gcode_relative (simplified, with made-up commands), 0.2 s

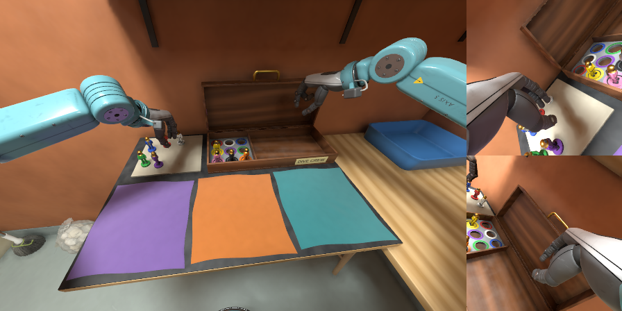R 643 -246 199, 26 15 -95, 83 48 30, 11, tips 15 28 124, 16 65 125, 7 44 74. L 606 185 114, 9 -2 -100, -98 18 -9, 28, tips 15 -26 124, 22 -68 126, 4 -68 125. Base. Head -3 43. Camera 185 -4 426, 73 -4 -68, -5 -100 0

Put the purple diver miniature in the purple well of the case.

T1 G91 G1 X0.0 Y0.0 Z0.0 A0.0 B0.0 C0.0 S10.8
T2 G91 G1 X-7.6 Y32.0 Z-4.6 A0.0 B0.0 C0.0 S27.5
